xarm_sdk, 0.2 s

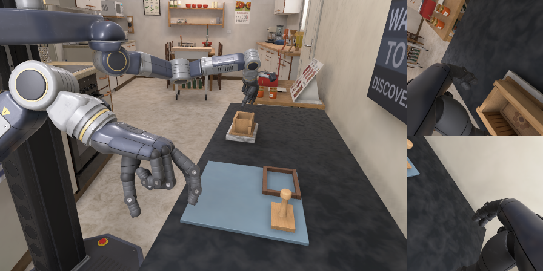R 561 -219 228, 36 -15 -92, 86 44 27, 76, tips 15 1 125, 23 92 125, 7 92 125, -10 41 65, -21 39 59. L 444 683 148, -27 -2 -96, -9 -99 5, 84, tips 14 3 125, 24 -96 126, 6 -96 125, -10 -41 63, -22 -39 57. Camera 751 -496 477, -38 84 -39, 91 42 2
right.set_servo_cartesian([560.8, -218.6, 228.4, 163.8, 16.5, 112.2])
right.set_gripper_position(674)
right.move_thumb(14.6, 1.0, 124.6)
right.move_index(23.4, 92.3, 125.3)
right.move_middle(6.7, 92.1, 125.3)
right.move_ring(-10.1, 40.6, 65.4)
right.move_little(-21.3, 38.5, 59.0)
left.set_servo_cartesian([444.4, 683.3, 147.5, 177.3, 15.6, -6.1])
left.set_gripper_position(745)
left.move_thumb(14.5, 3.2, 124.8)
left.move_index(24.0, -95.8, 125.6)
left.move_middle(6.1, -96.0, 125.4)
left.move_ring(-10.2, -41.3, 63.1)
left.move_little(-21.9, -39.5, 56.9)

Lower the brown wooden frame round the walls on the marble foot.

right.set_servo_cartesian([561.2, -218.5, 228.2, 163.8, 16.5, 112.2])
right.move_thumb(14.8, 1.0, 124.6)
right.move_index(23.3, 92.1, 125.3)
right.move_middle(6.7, 92.3, 125.3)
right.move_ring(-10.1, 40.7, 64.9)
right.move_little(-21.0, 38.5, 59.0)
left.set_servo_cartesian([467.6, 638.9, 144.5, 176.2, 14.0, -14.4])
left.set_gripper_position(796)
left.move_thumb(15.0, 6.0, 124.2)
left.move_index(24.0, -99.0, 125.0)
left.move_middle(6.6, -99.7, 124.8)
left.move_ring(-10.2, -41.3, 65.1)
left.move_little(-21.5, -39.6, 58.1)
